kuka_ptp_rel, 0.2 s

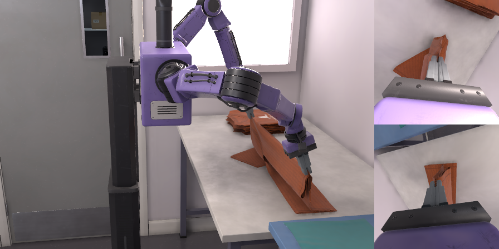R joints 116 63 43 118 -94 -60 -15, 502 -279 159, 36 2 -93, -93 -4 -36, 4. L joints 143 16 -11 121 24 1 -132, 476 350 157, 36 3 -93, 93 3 36, 4. Torso joints 838. Base. Camera -44 -1521 744, 11 94 -31, 99 -11 1

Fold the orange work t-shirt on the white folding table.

R: PTP_REL {A1 0.35, A2 -1.77, A3 2.26, A4 -3.21, A5 6.40, A6 -2.18, A7 -3.23}
R: GRIP(0.3)
L: PTP_REL {A1 0.21, A2 -5.27, A3 -1.26, A4 -3.25, A5 3.39, A6 -7.73, A7 4.65}
L: GRIP(1.4)
